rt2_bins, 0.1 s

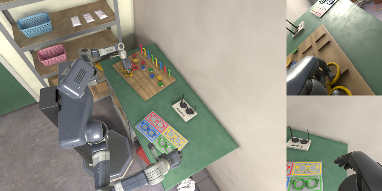R 422 -395 308, 1 39 -92, 100 6 3, 96, tips 15 -12 123, 21 106 124, 4 106 125, -13 107 122, -28 104 102. L 369 480 19, 0 0 -100, -34 94 0, 13, tips 17 -27 106, 18 -66 108, 6 -44 65, -10 -42 58, -22 -41 53. Base. Camera 228 -619 1274, 15 53 -83, 97 -26 0

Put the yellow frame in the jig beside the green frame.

0 128 128 128 128 128 128 0 128 128 128 128 128 128 128 128 128 128 128 128 128 128 128 130 121 136 128 128 128 228 128 128 128 128 128 128 128 128 128 128 128 129 128 127 129 128 128 128
